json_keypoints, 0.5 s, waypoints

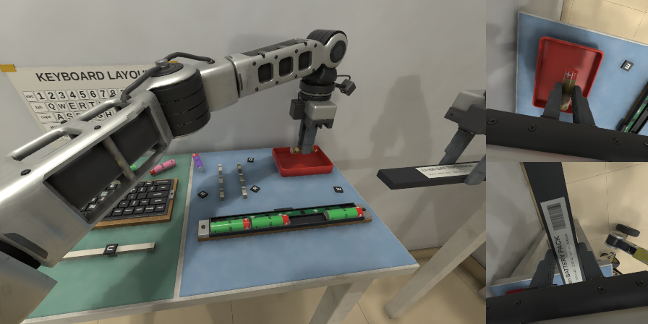R 529 -203 99, 0 0 -100, -86 -51 0, 36. L 577 64 58, 1 0 -100, -86 -51 -1, 17. Base. Head 23 35. Camera 121 34 313, 75 32 -57, 39 -92 0
{"right": {"points": [529.7, -203.6, 218.9, 553.7, -189.0, 98.8, 505.2, -217.7, 98.9]}, "left": {"points": [575.8, 63.7, 177.8, 560.8, 54.9, 57.7, 592.4, 73.4, 58.0]}, "base": [0.0, 0.0, 0.000], "head": [0.400, 0.611]}

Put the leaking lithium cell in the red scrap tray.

{"right": {"points": [529.7, -203.6, 219.0, 549.4, -191.6, 99.0, 509.5, -215.2, 99.0]}, "left": {"points": [575.4, 64.0, 148.4, 567.5, 59.4, 28.3, 584.8, 69.5, 28.5]}}
